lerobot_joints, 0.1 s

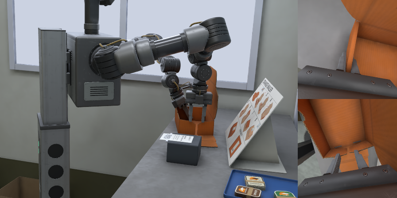R joints 111 23 -118 113 -64 12 110, 474 -169 78, -1 1 -100, 92 -38 -2, 43. L joints 95 14 -111 109 -60 -32 161, 555 56 23, 50 -18 -85, -34 -94 0, 9. Torso joints 690. Base. Camera -255 -1545 500, 34 92 -22, 94 -33 4
{"right_j1.pos": 111.0, "right_j2.pos": 22.7, "right_j3.pos": -117.5, "right_j4.pos": 113.0, "right_j5.pos": -64.4, "right_j6.pos": 11.5, "right_j7.pos": 110.4, "right_grip.pos": 39, "left_j1.pos": 94.9, "left_j2.pos": 14.3, "left_j3.pos": -111.1, "left_j4.pos": 108.9, "left_j5.pos": -59.6, "left_j6.pos": -32.0, "left_j7.pos": 160.8, "left_grip.pos": 9, "t1.pos": 689.7, "forward.pos": 0.0, "left.pos": 0.0, "turn_left.pos": 0.0}

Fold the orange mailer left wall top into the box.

{"right_j1.pos": 109.9, "right_j2.pos": 22.4, "right_j3.pos": -118.1, "right_j4.pos": 111.8, "right_j5.pos": -64.1, "right_j6.pos": 11.5, "right_j7.pos": 109.5, "right_grip.pos": 41, "left_j1.pos": 93.0, "left_j2.pos": 14.6, "left_j3.pos": -112.0, "left_j4.pos": 107.3, "left_j5.pos": -57.4, "left_j6.pos": -33.3, "left_j7.pos": 158.0, "left_grip.pos": 6, "t1.pos": 687.7, "forward.pos": 0.0, "left.pos": 0.0, "turn_left.pos": 0.0}
